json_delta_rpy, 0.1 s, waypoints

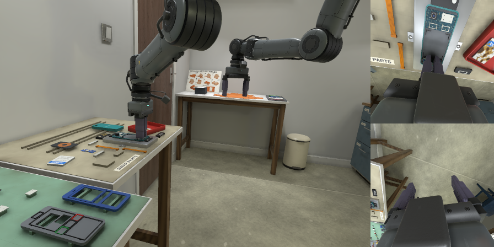R 462 -120 165, 0 0 -100, 0 -100 0, 94. L 292 325 33, 0 0 -100, 86 -51 0, 9. Base. Camera -489 376 268, 94 -26 -24, -25 -97 4

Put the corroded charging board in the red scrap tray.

{"right": {"position": {"x": -0.5, "y": 0.7, "z": 0.1}}, "left": {"position": {"x": 0.0, "y": 0.1, "z": 4.0}, "rotation": {"roll": 0.1, "pitch": 0.1, "yaw": -0.6}, "grip": 0.00}, "base": {"forward": 0.3, "left": 0.2, "turn_left": 0.0}}
